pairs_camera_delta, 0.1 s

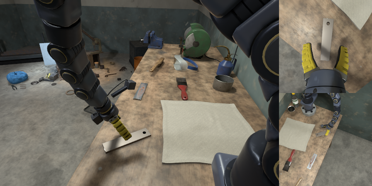R -56 101 497, 39 66 64, 45 47 -76, 64. Camera 1293, 1 -85 -52

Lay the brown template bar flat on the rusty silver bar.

position x=+1 y=+4 z=+2 rotation rx=-0.2 ry=-0.2 rz=-0.1 grip=-1
